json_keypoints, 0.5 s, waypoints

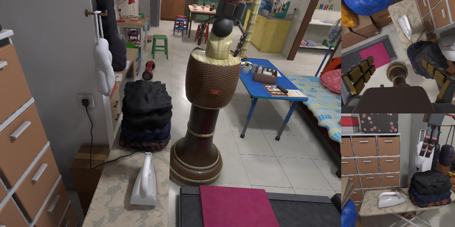R 600 -132 1348, 13 -17 -98, -35 -93 12, 132. Camera 1399 -308 1585, -82 2 -57, -3 100 7
{"arm": {"points": [585.0, -111.3, 1465.1, 626.9, -61.2, 1339.0, 573.4, -202.3, 1356.7]}}

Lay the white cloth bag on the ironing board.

{"arm": {"points": [503.8, -235.8, 1453.1, 582.5, -244.1, 1335.2, 465.6, -337.5, 1361.7]}}
